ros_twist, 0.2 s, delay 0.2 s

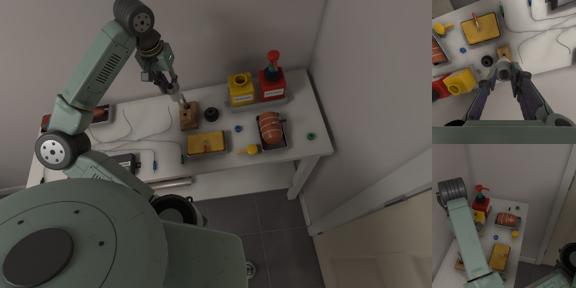R 627 111 246, 0 0 -100, 0 100 0, 27. Base. Camera 187 -210 837, 39 21 -90, 17 -97 -16

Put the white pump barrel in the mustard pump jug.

twist: {linear: {x: 0.099, y: -0.162, z: 0.049}, angular: {x: 0.00, y: 0.00, z: 0.00}}
gripper: {position: 0.021}
cmd_vel: {linear: {x: 0.000, y: 0.000}, angular: {z: 0.00}}
